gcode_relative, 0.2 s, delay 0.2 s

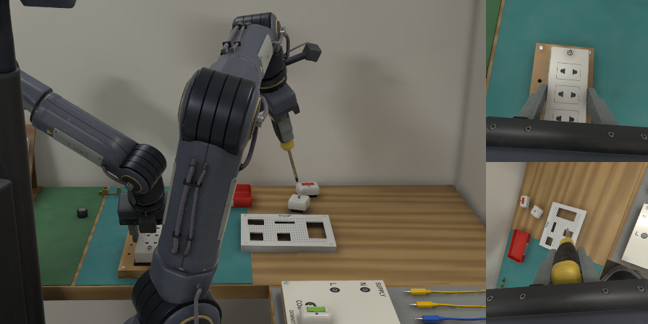R 442 -255 293, 50 -8 -86, -67 -66 -33, 29. L 406 2 51, 50 18 -85, 35 -94 0, 57. Base. Camera -839 -609 726, 89 30 -35, 32 -95 0

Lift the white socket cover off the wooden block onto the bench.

T1 G91 G1 X0.0 Y0.0 Z0.0 A0.0 B0.0 C0.0 S0.0
T2 G91 G1 X-0.2 Y0.5 Z0.2 A0.0 B0.0 C0.0 S79.1
